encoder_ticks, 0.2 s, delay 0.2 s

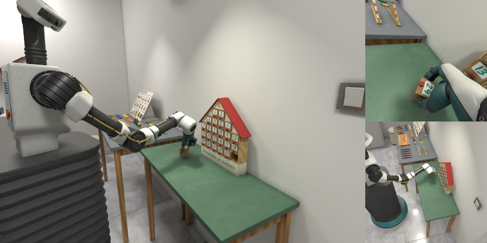R joints 47 -3 60 24 -72 -18, 661 -108 53, -9 25 -96, 92 39 1, 40, tips 15 19 124, 24 74 125, 6 74 125, -10 41 63, -21 39 57. Torso joints 284. Base. Camera -150 -897 506, 69 68 -24, 70 -71 -2
2585,2012,2732,2319,1234,1846,40,15,19,124,24,74,125,6,74,125,-10,41,63,-21,39,57,284,0,0,2048

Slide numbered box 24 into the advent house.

2520,2046,2919,2343,1299,1678,25,16,35,121,23,65,124,6,65,123,-10,41,58,-20,39,54,284,0,0,2048
